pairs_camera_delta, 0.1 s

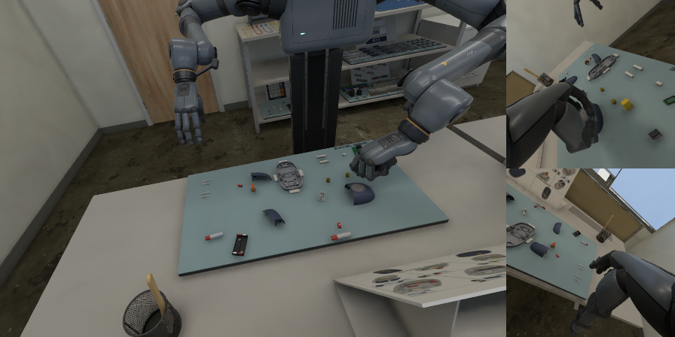R -163 -119 743, 14 76 63, -3 64 -77, 96, tips 17 -13 122, 29 106 123, 6 107 125, -18 107 121. L 296 22 630, 9 77 63, 99 -13 2, 0, tips 17 -33 108, 25 -56 109, 6 -44 66, -13 -41 59. Base. Camera 1259, -14 -76 -63

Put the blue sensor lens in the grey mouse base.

R: position x=+0 y=+0 z=+0 | L: position x=-32 y=-10 z=+10 rotation rx=+1.7 ry=+9.5 rz=+7.9 thumb thumb_x=+1 thumb_y=-4 thumb_z=-2 index index_x=+0 index_y=+4 index_z=-2 middle middle_x=+0 middle_y=-1 middle_z=-1 ring ring_x=+0 ring_y=-1 ring_z=-1
